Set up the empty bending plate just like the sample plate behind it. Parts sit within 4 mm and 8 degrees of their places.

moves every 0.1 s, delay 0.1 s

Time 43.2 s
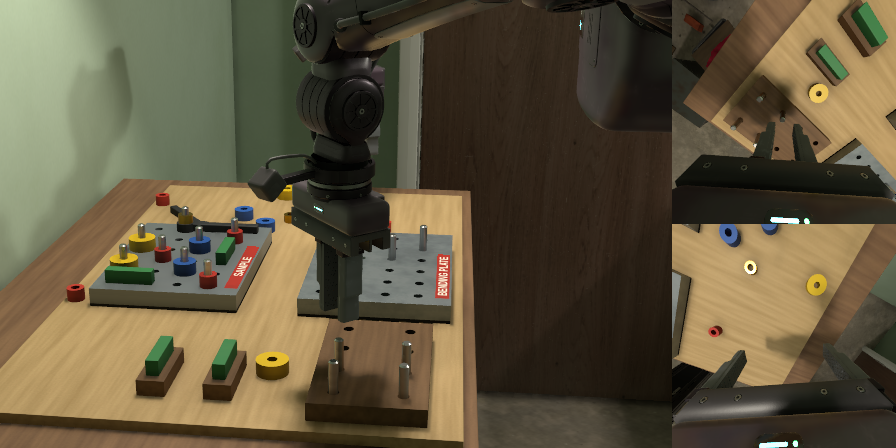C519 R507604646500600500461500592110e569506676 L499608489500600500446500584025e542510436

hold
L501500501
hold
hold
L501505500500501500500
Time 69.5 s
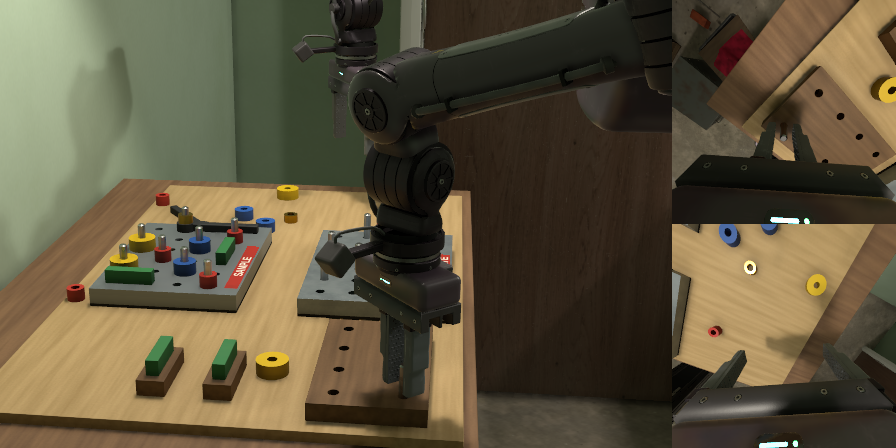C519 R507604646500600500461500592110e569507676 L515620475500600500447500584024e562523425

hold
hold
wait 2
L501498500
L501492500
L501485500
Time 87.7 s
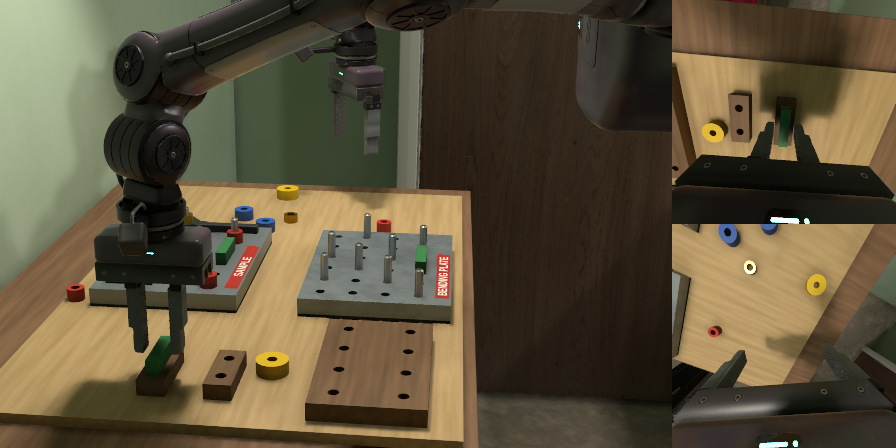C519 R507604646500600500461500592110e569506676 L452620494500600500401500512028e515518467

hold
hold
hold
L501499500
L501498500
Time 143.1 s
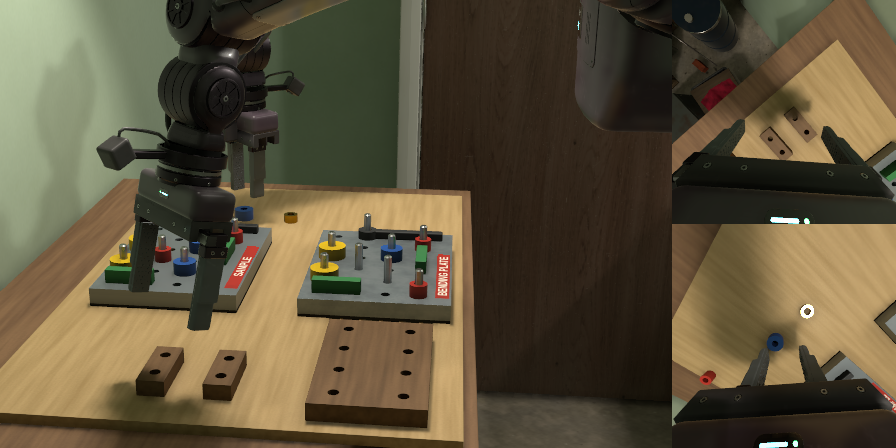C519 R464617624501600500562500422042e530516643 L456604485482597485438500579110e524507453

R501505501
hold
hold
hold
hold
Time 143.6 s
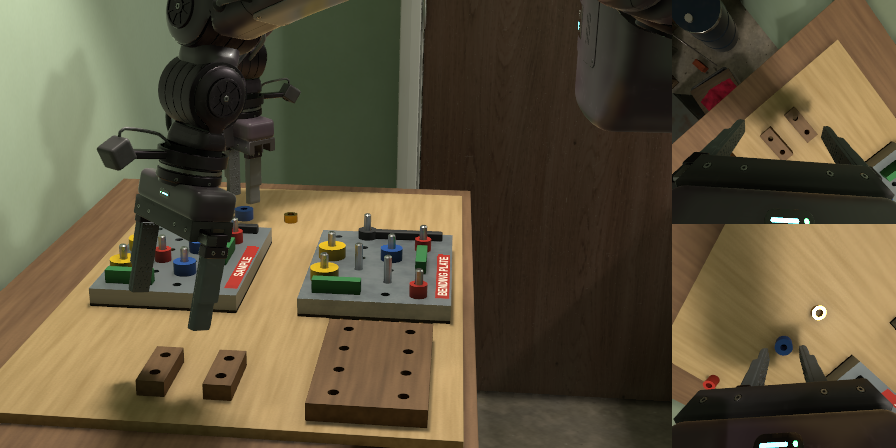C519 R463619625500600500562500422042e530518643 L456604484482597485438500579110e524507453

hold
hold
R501499500
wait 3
R502508500
R503517501
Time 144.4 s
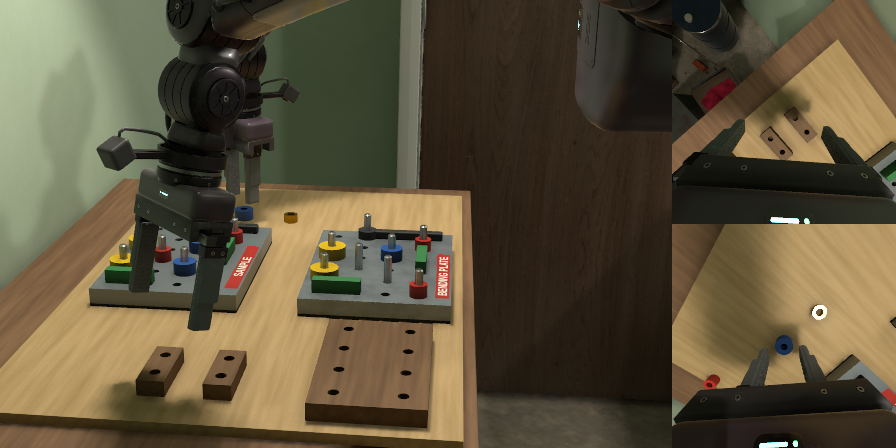C519 R463620625500600500562500422042e530518643 L456604484482597485438500579110e524507453

R503517501
R502513500
R502506500
hold
R501499501
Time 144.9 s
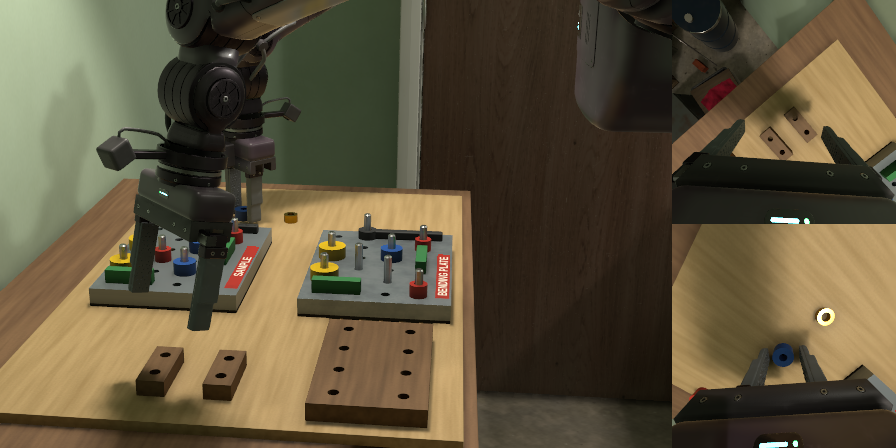C519 R464627625500600500562500422042e529523642 L456604484482597485438500579110e524507453

R501499500500500500460
R501499500500500500460
R502499501500500501460
R502499501
R502499500500500500461
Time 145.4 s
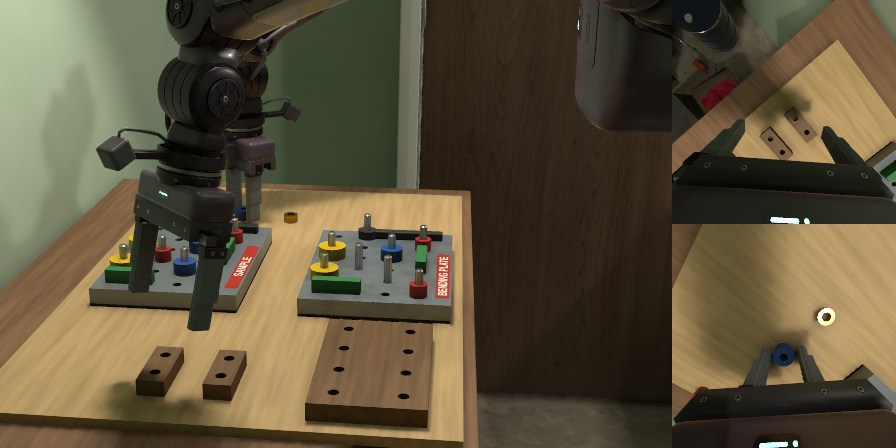C519 R464627626500600500562501422031e529523642 L456604484482597485438500579110e524507453

hold
R502499500
R503494499
R505487495
R513484483500499500500
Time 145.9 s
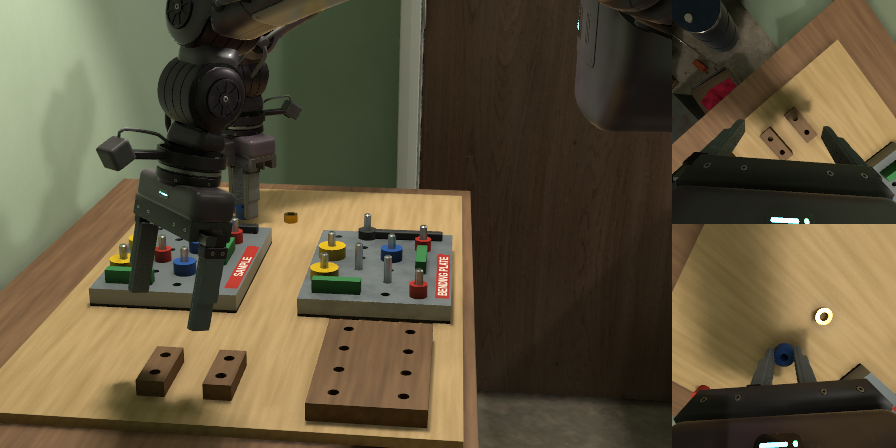C519 R464625625500600500562500422026e529522642 L456604484482597485438500579110e524507453

R522484470500497500500
R526485463500496500500e502488502
R529487460500496500500e500489498
R529489459499496499500e499493497
R529489458499496499500e497495493
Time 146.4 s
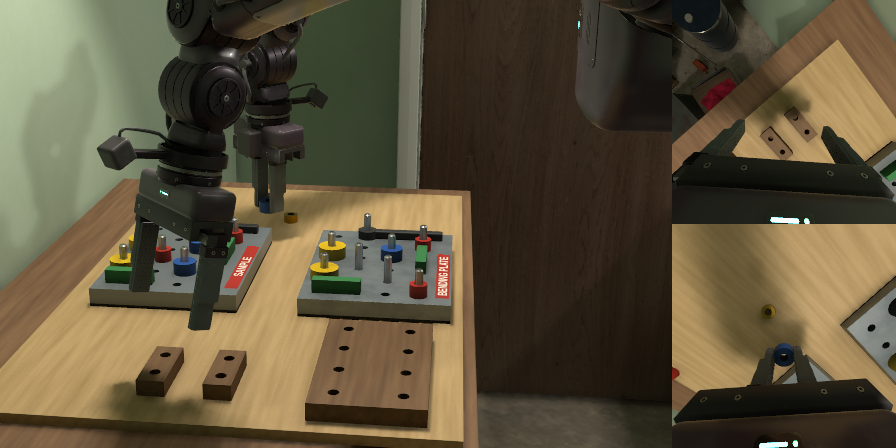C519 R476617607499600501567501426026e532515645 L456603484482597485438500579110e524507453

R529490459500496500500
R529490459500496500500
R529489458500496500500
R529490459500496500500
R529490459500496500500e492495480
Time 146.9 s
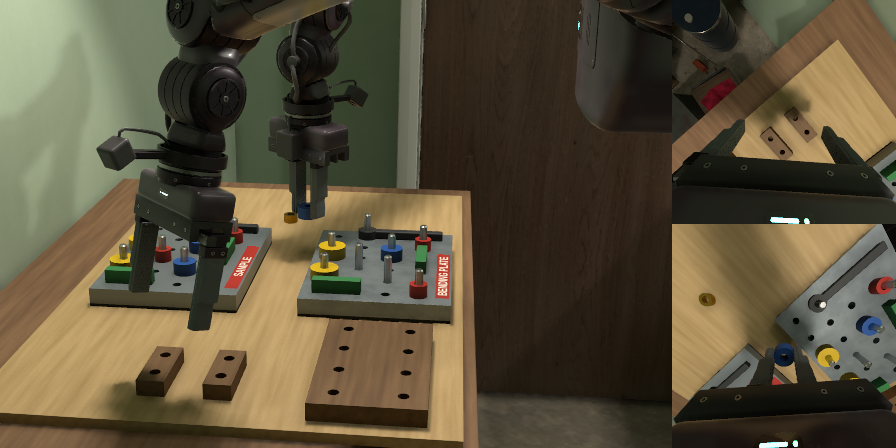C519 R491612584499600501572501431026e530513641 L456604484482597485438500579110e524507453

R529490460500496499500
R529489459499496499500
R529491459499496500500e493492471
R529492459500496500500e494486465
R528495461500496500500e494494465
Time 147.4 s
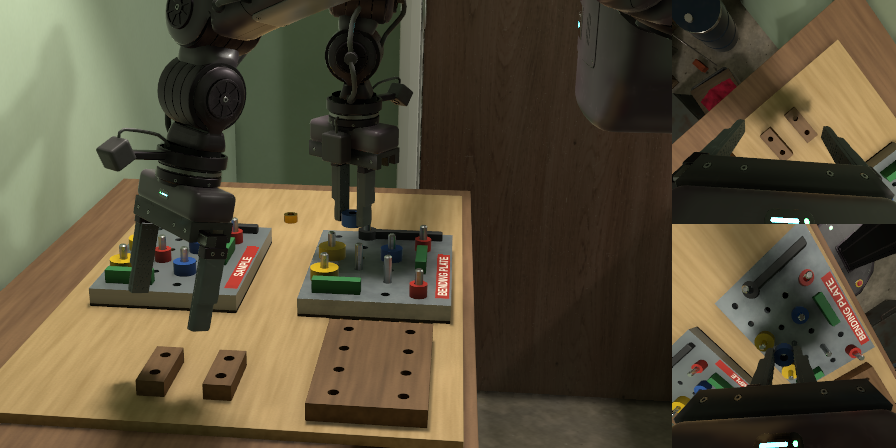C519 R506607560500600500577500437026e525510628 L456604484482597485438500579110e524507453

R524501467500496500500e495502470
R519508475
R511511486499499500500
R504510496
R501506501
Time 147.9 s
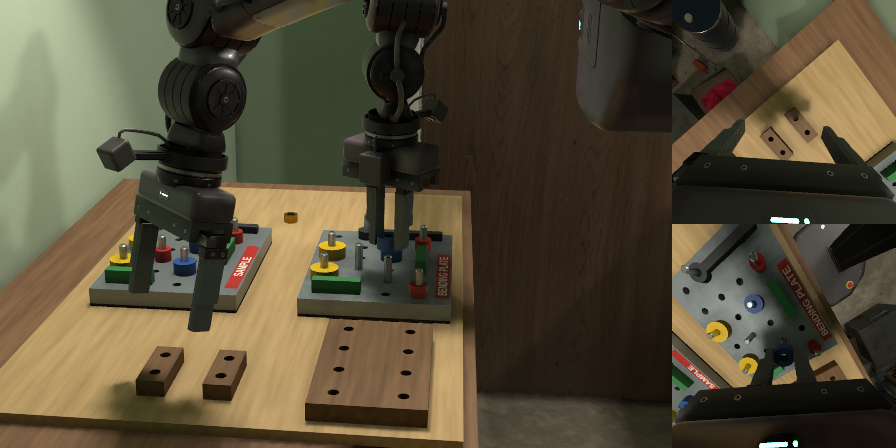C519 R515610546500600500580500440026e523510613 L456604484482597485438500579110e524507454

hold
hold
hold
R501501501
R501503501
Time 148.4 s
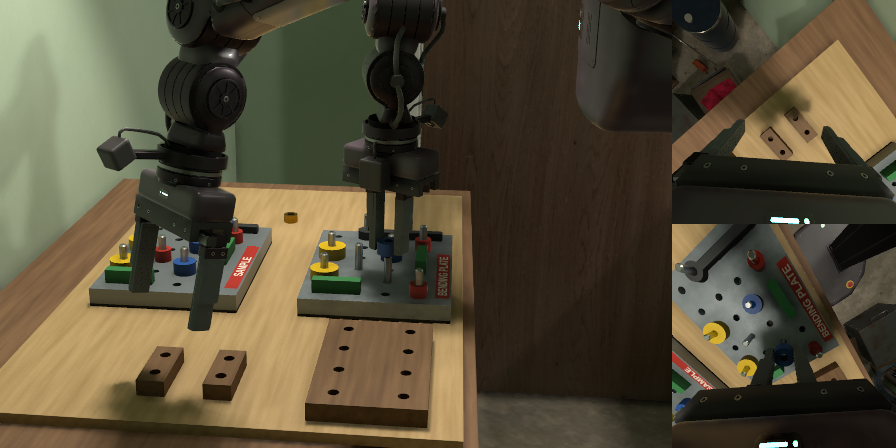C519 R515611546500600500580500440026e523511613 L456604484482597485438500579110e524507454

R501507501
R501511501
R501514501
R502516501
R501515501
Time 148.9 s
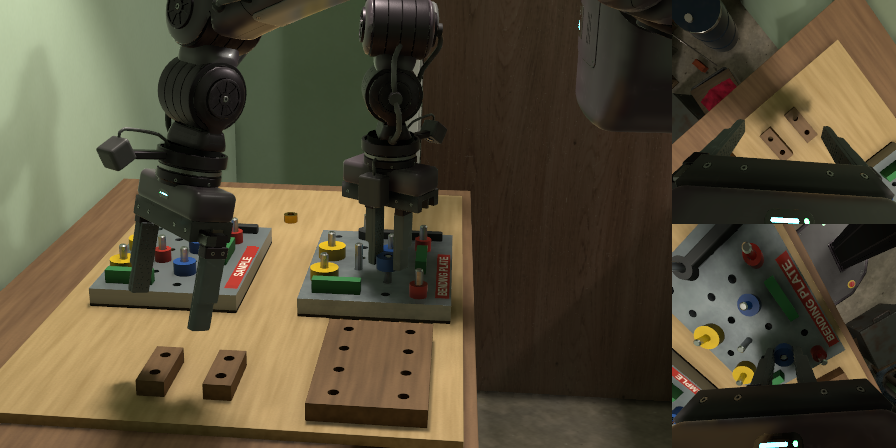C519 R515617546500600500580500440026e522514613 L456604484482597485438500579110e524507454

R501511500
R501505501
hold
R501500501
hold
R501500501500500500513
hold
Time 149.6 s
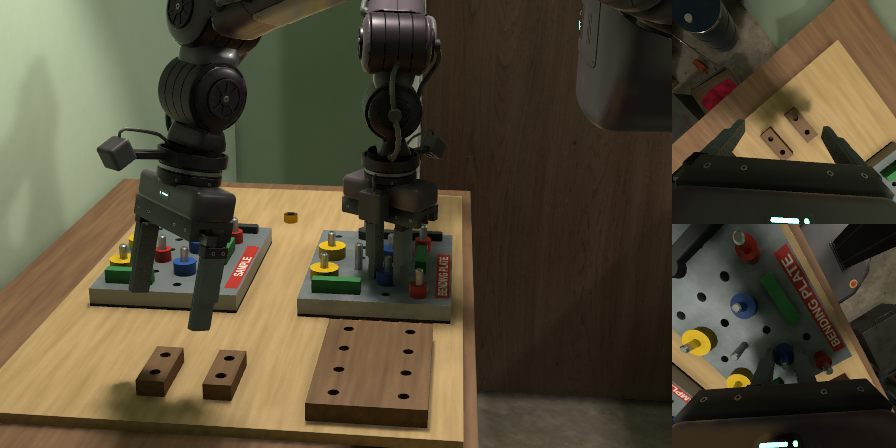C519 R515621546500600500580500440026e522517612 L456604484482597485438500579110e524507454

hold
hold
hold
hold
R501498501
R501491501
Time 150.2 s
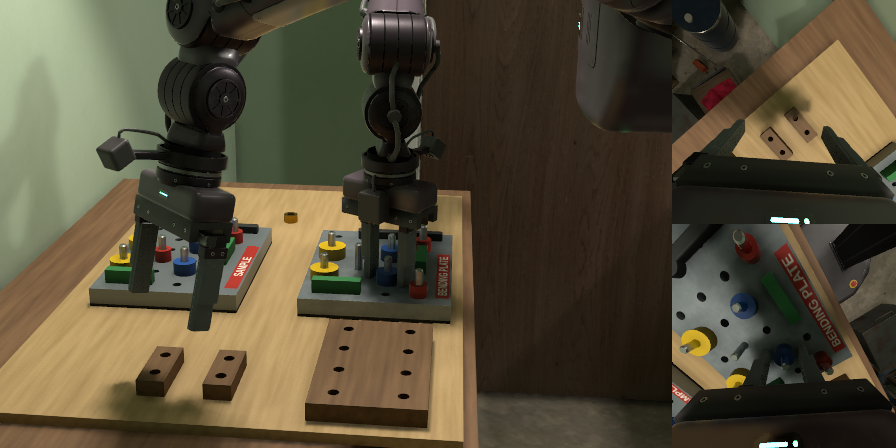C519 R515621546500600500580500440039e522518612 L456604484482597485438500579110e524507454

R501482501
R499470504e503480506
R495462508499502501500
R484467519497504502500
R474478530496505503500
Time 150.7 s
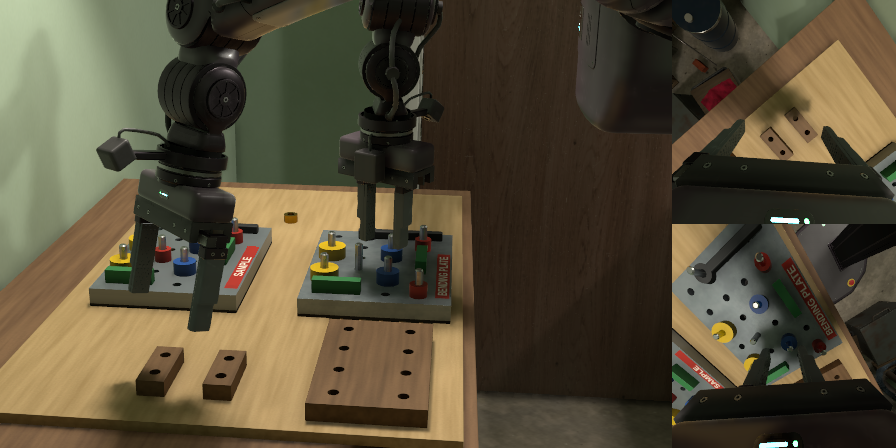C519 R513607549498600499579501439039e523510615 L456604484482597485438500579110e524508454

R468489538496506503500
R465498541496506503500
R464503541496506504500e511501535
R465505540496506504497e511502530
R465504540496506504500e511505527
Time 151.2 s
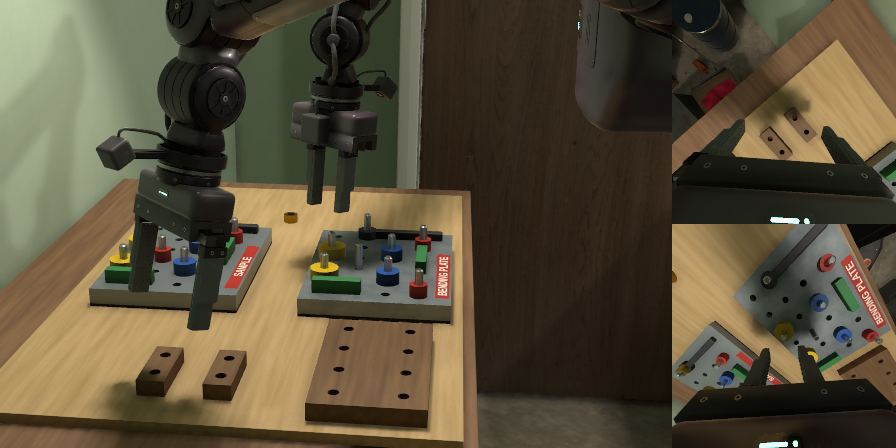C519 R494604570492599491572500430039e529507636 L456604485482597485438500579110e524507454

R465505540496506504500e511507525
R464505541496507505500e510506520
R464505541496507505500
R464505541497506505500
R465505541497506505500
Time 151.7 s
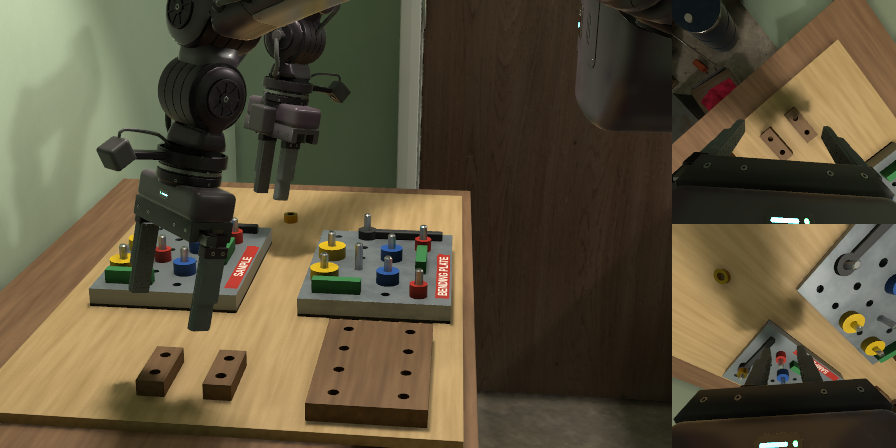C519 R474607592483597486563500422036e535510650 L456604484482597485438500579110e524507453

R465505541497506505500
R465504541497506505500
R464504541497507505500e500509502
R464504540497507505500e498509499
R464504540497506505500e495510495
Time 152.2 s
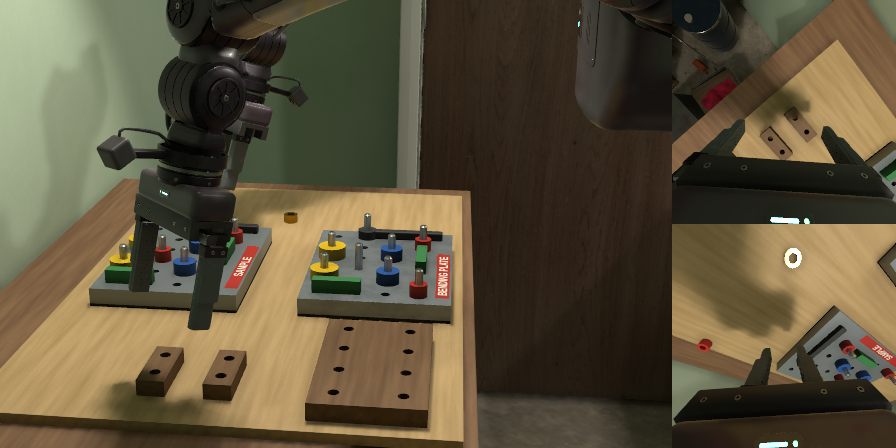C519 R454610615472595483553500415036e538515655 L456603485482597485438500579110e524507453

R465505540497506505500
R464504540497506506500
R466506540498506506500
R470508535498506505500
R475509528498505504500
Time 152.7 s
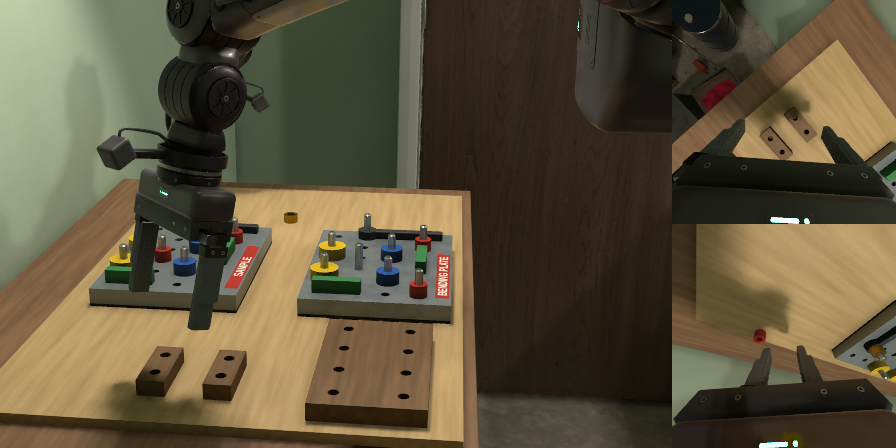C519 R434614637462591482543500410036e534523651 L456603485482597485438500579110e524508453

R486510516
R496509506
R501505501501501501500
hold
hold
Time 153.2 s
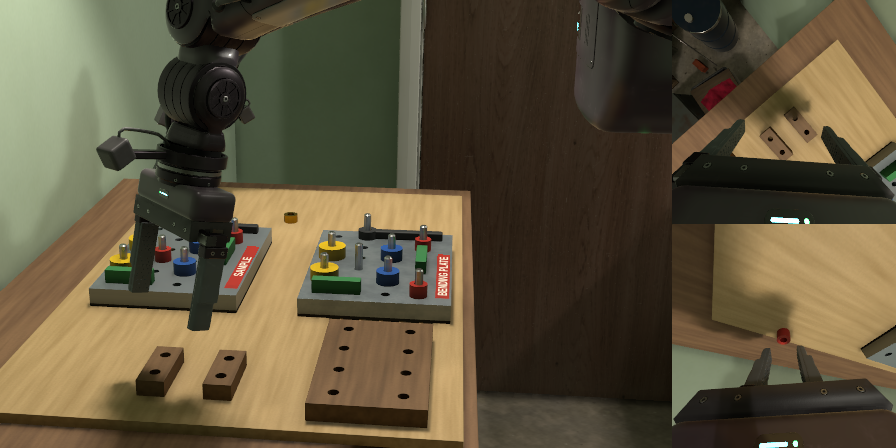C519 R428618643458589482540500408036e530530643 L456604484482597485438500579110e524507453

hold
hold
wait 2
R504500499
hold
R503499500
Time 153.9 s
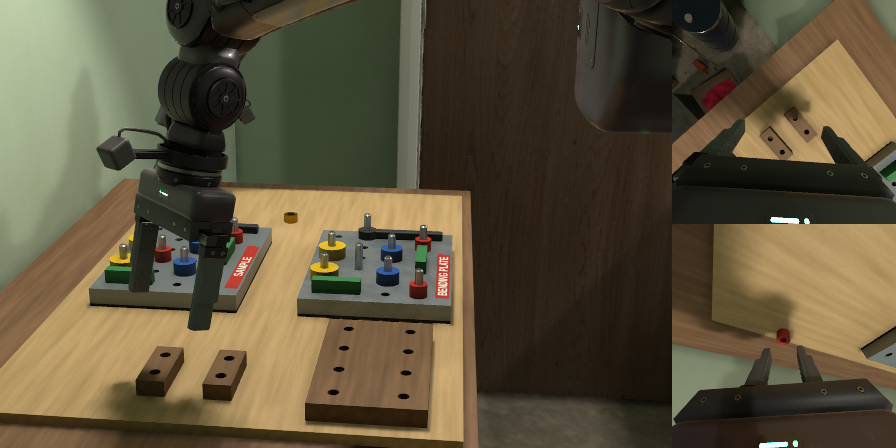C519 R428619643458589483540500408036e531530644 L456604485482597485438500579110e524508453

hold
L501499500
R503504500
R503512500
R503516500
R503514500
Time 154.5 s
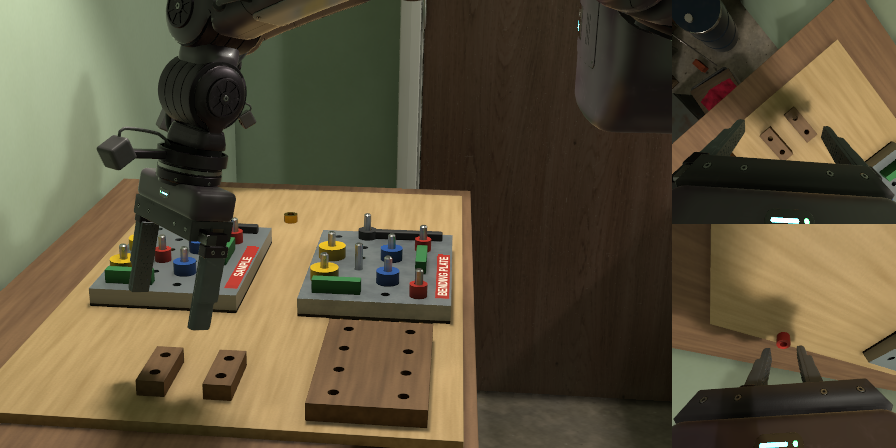C519 R429621643458589482540500408036e530532643 L456603485482597485438500579110e524508453

R503509499
hold
hold
R503498500499500500464
hold
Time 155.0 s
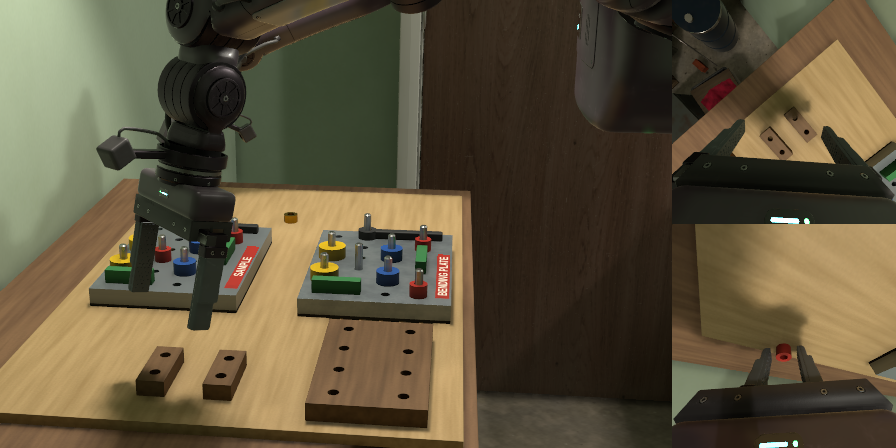C519 R429626643458589482540500408036e530536641 L456603485482597485438500579110e524507453

R503499499500500500500
hold
hold
hold
hold
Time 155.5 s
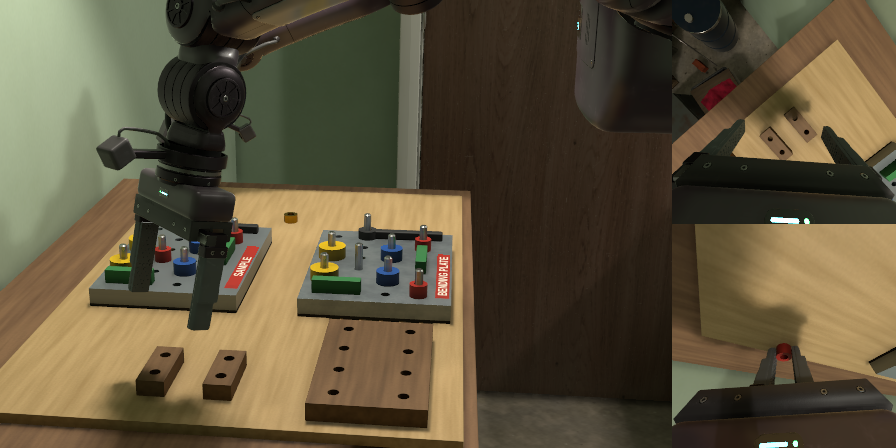C519 R428626643459589482540500408020e530536640 L456603485482597485438500579110e524507453

hold
hold
hold
R504498500
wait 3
R504491500
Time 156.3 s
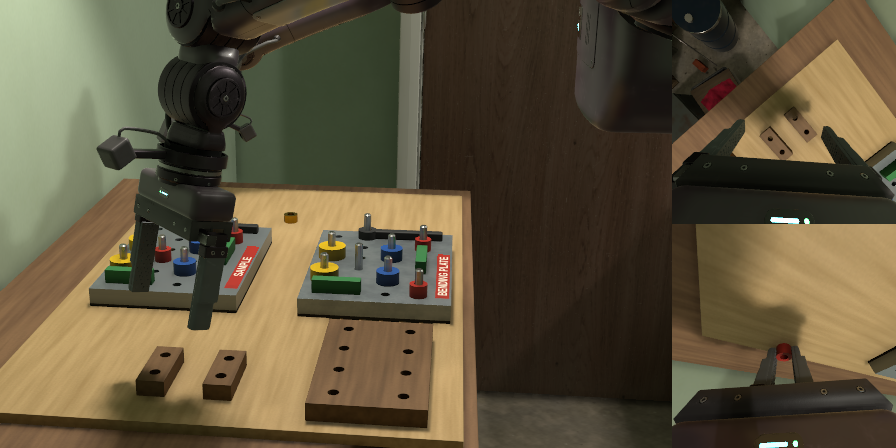C519 R429626643459589482540500408020e530536641 L456603485482597485438500579110e524507453

R506485497
R515483488500499500500
R526484475500498500500
R533485466500497500500
R537488461500496500500
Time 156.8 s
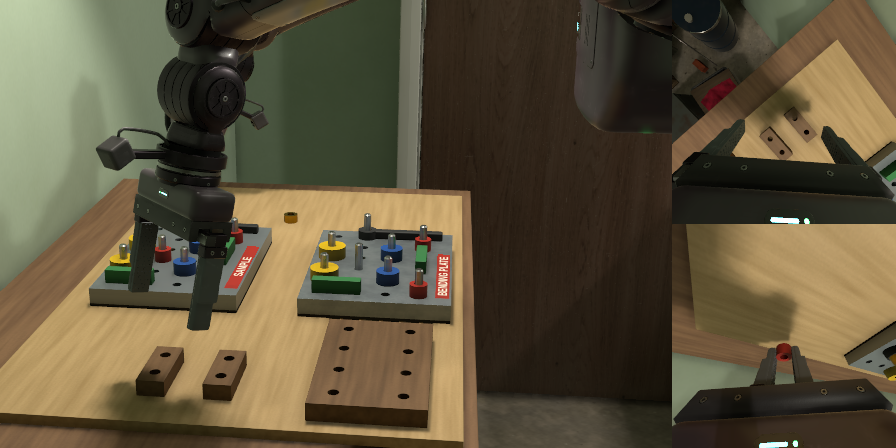C519 R436618636458589482541500409020e535528651 L456604485482597485438500579110e524507453

R539491459500496500500
R539493458499496499500
R538493458499496499500
R538493459500496500500e505495506
R538493460500496500500e503494503 Le497499504
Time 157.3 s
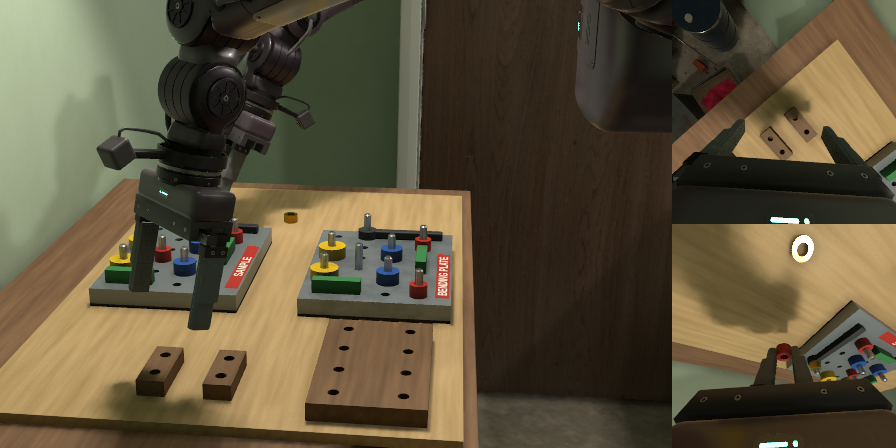C519 R456614613460589479547500412020e544524663 L456604485482597485438500579110e524508453

R538493459499496500500e500498501
R539494460500496499500e498499498
R538493460500496500500e495498496
R538493459500496500500e494500494
R538493459500496500500e490500491
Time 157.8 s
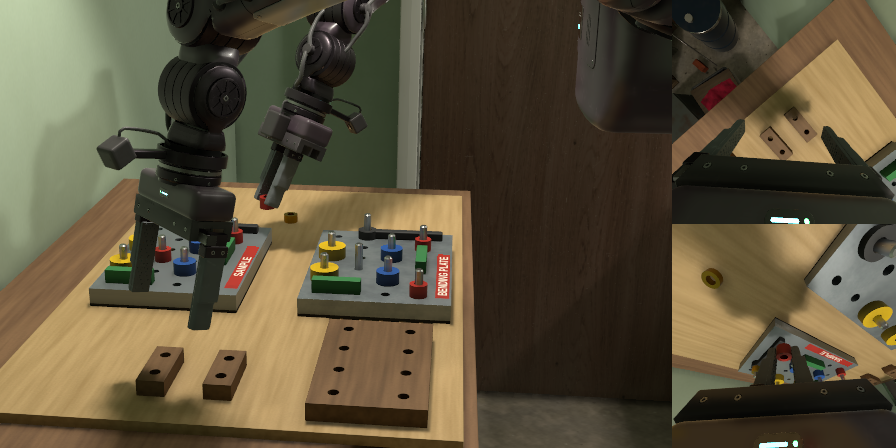C519 R476610591461589476554500416020e546522664 L456603485482597485438500579110e524507454

R538494460500496500500e488500488
R538494460499496500500e485497485
R538493460499497500500e483499482
R537494461500497499500e481501477
R534498464500496499500e480502475
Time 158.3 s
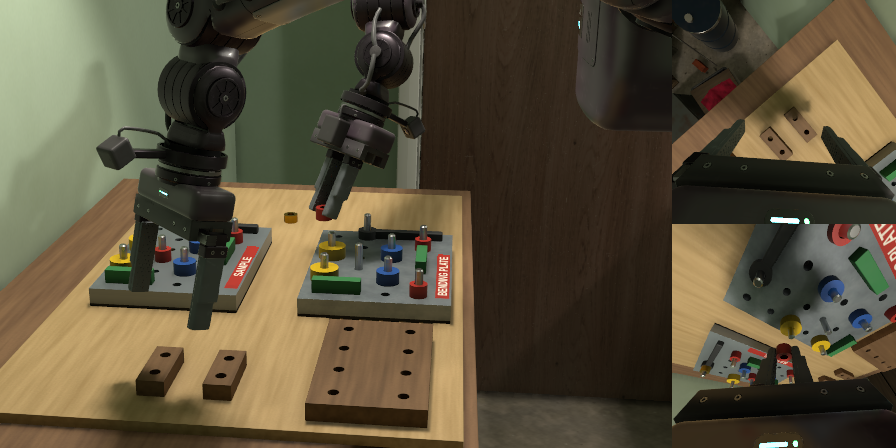C519 R496607568463589473559500419020e540521657 L456603484482597485438500579110e524507454

R528501470500497500500
R518505482
R509508493500499500500
R504505499
hold
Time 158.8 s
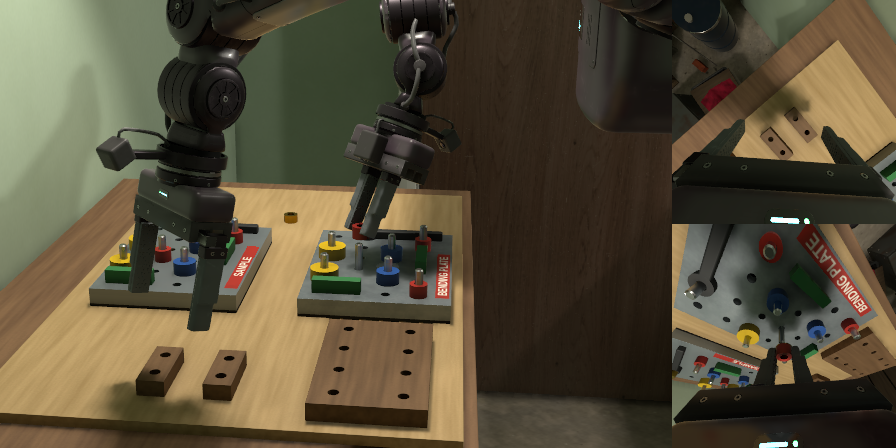C519 R506609557465589472562500422020e532523647 L456604484482597485438500579110e524507454

hold
hold
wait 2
R500500501
R499500502
hold
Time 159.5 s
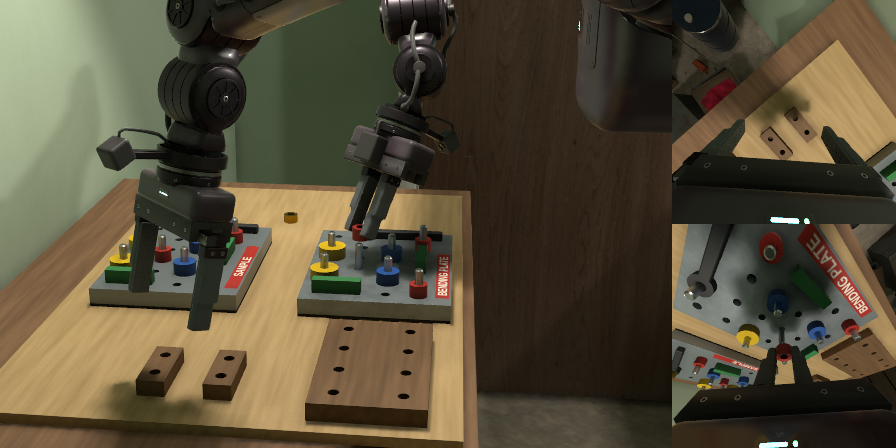C519 R506610557465589472562500422020e532523647 L456604484482597485438500579110e524507454

hold
hold
R501501500
R500504500
R501507501
R501510501
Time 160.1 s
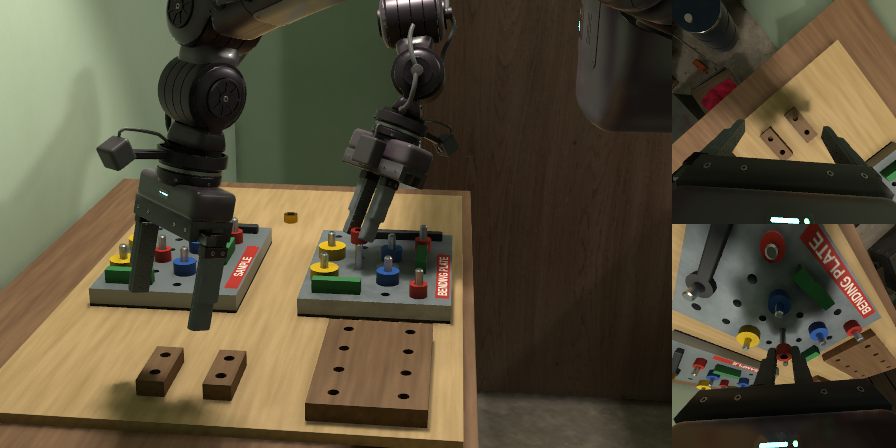C519 R506611557465589472562500422020e532524647 L456604484482597485438500579110e524507454

R501514501
R501517501
R501515501
R502510501e500505499
R501504501e499500500
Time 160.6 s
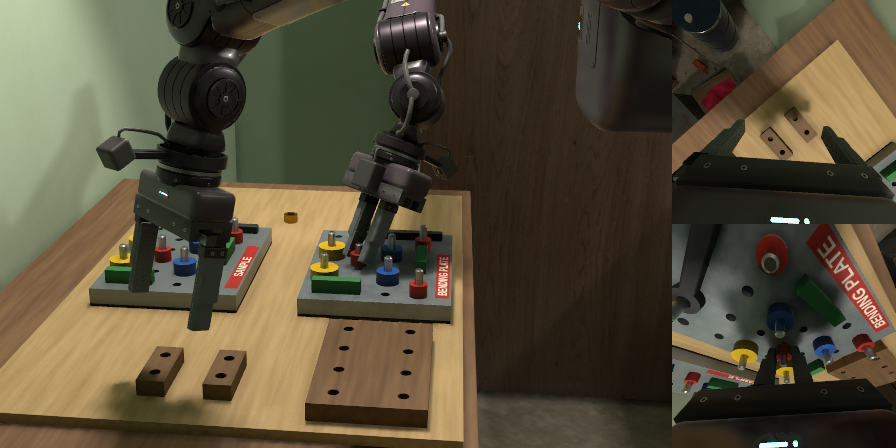C519 R506619557465589472562500422020e532529647 L456604484482597485438500579110e524507454

R501501500
hold
hold
R501499501500501500512
hold
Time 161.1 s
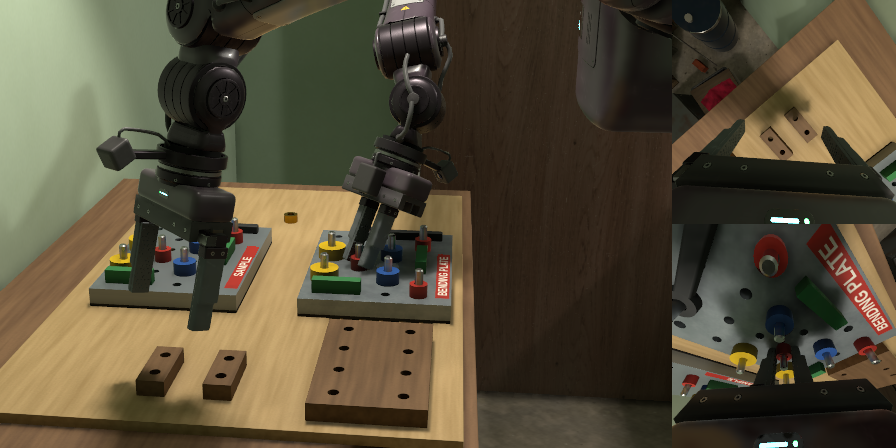C519 R506620557465589472562500422020e532529647 L456604484482597485438500579110e524507454

hold
hold
hold
hold
R501498501
R501491501
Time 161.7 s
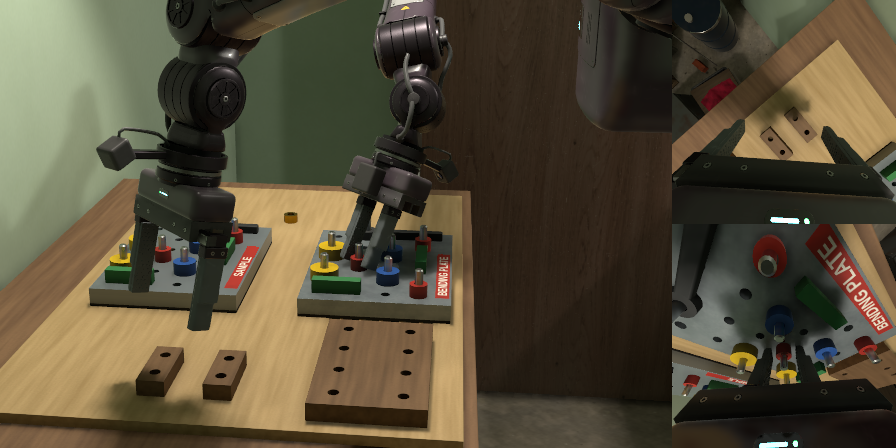C519 R506620557465589472562500421032e532529647 L456604484482597485438500579110e524507454

R501482501
R500471504
R498464510501500498500e503475507
R492470525504500495500
R486483539506500493503
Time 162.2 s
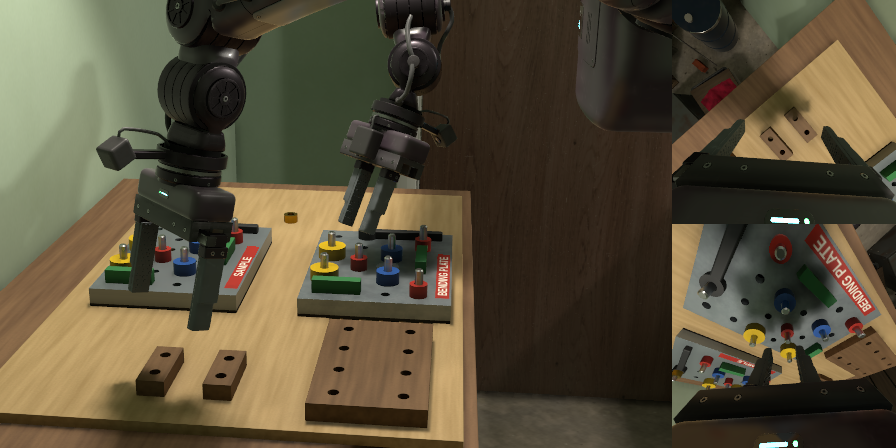C519 R505606560466590473562500421032e533522649 L456603484482597485438500579110e524507454

R483496547506500492500
R481506551506500492500
R481511553507500492500e511498513
R482512552507500492500e508498509
R482512550507500493500e504498504
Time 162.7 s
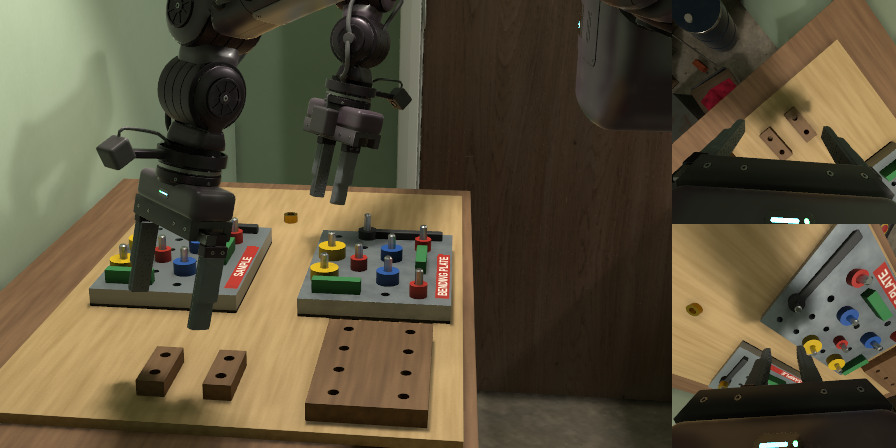C519 R495607587481597485562500421035e541517659 L456603485482597485438500579110e524507454

R482512550507500492500e500499500
R481512551507500492500e497500497
R482513550507500492500e494502494
R485514544506500493500e492503492
R488514535505500495500e490504489
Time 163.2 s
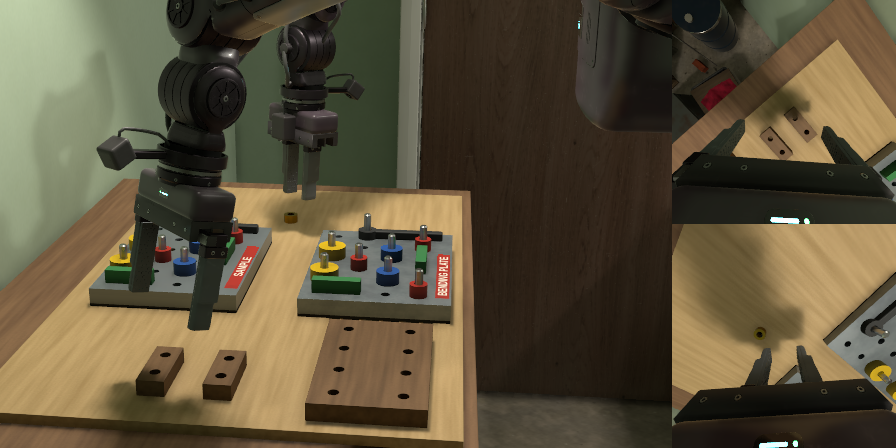C519 R485615614496600496562500421035e542517660 L456603485482597485438500579110e524507454

R493513521503500497500
R498511509
R501506502
R501502500
hold
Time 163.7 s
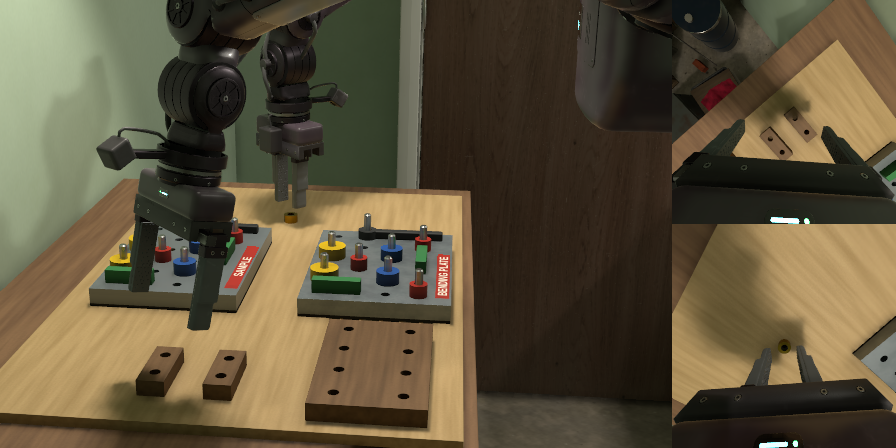C519 R482620622500600500562500422035e540519657 L456603485482597485438500579110e524507454

R501499500
hold
hold
hold
R501499499
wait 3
R502507501
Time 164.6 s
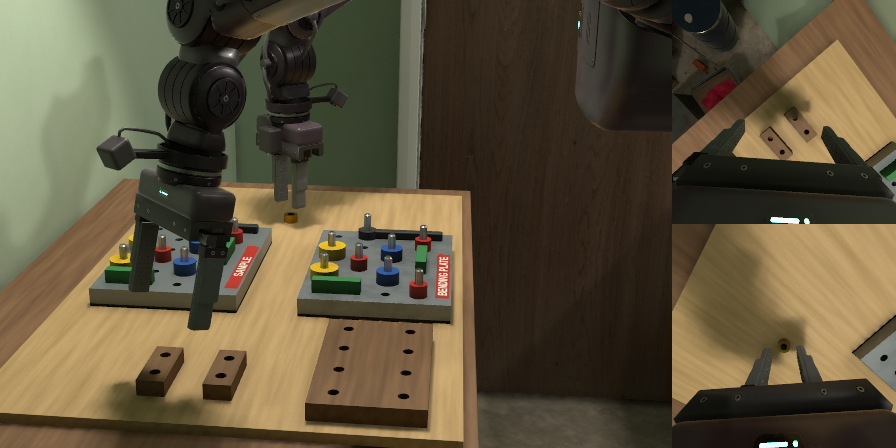C519 R482620622500600500562500421035e539519657 L456603485482597485438500579110e524507454

R503514501
R502515501
R501511501
R501505500
hold
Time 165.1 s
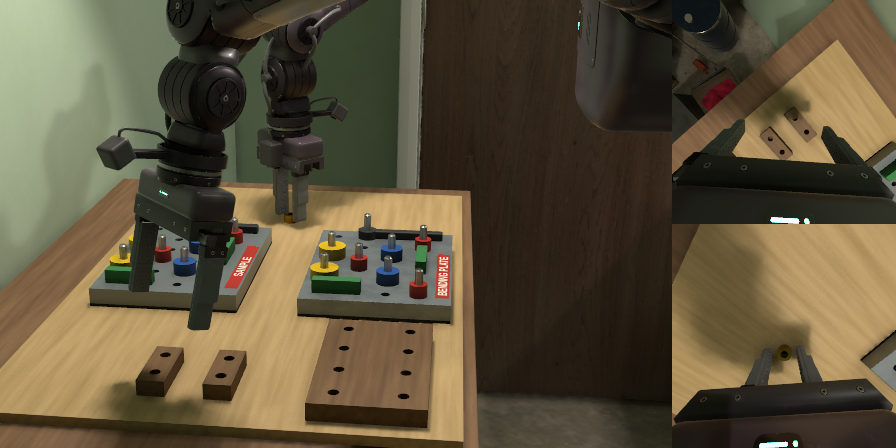C519 R482626622500600500562500421035e539522656 L456604485482597485438500579110e524507454

hold
R501499500500500501465
hold
R502499500500500500500
hold
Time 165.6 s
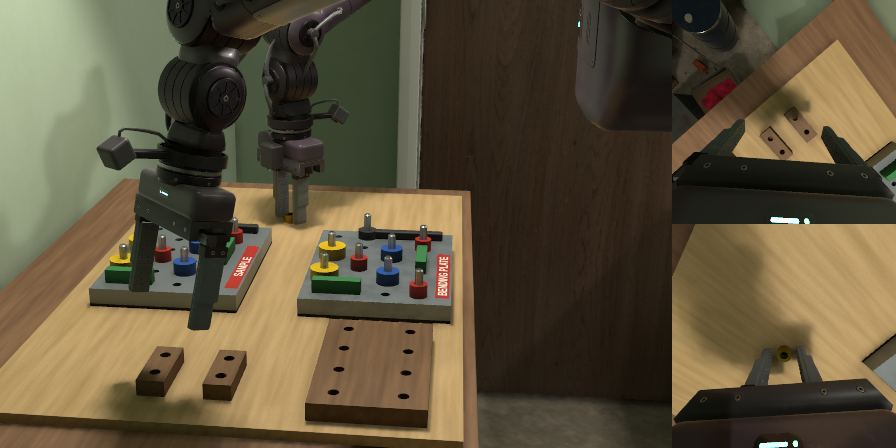C519 R482627622499600500562500421035e539522657 L456603485482597485438500579110e524507454

hold
hold
hold
hold
R501497500
R502491498
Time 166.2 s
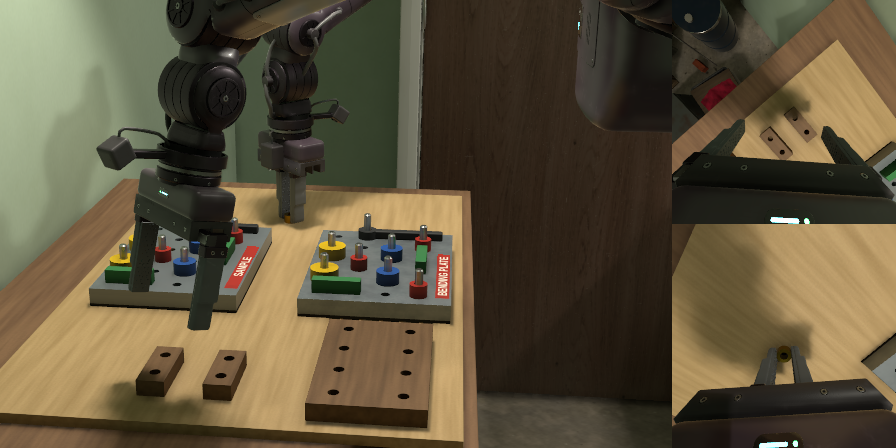C519 R482627622500600500562500421020e539522657 L456603485482597485438500579110e524507454

R508485492
R517481482
R524480473
R527481468e499490498
R530482466
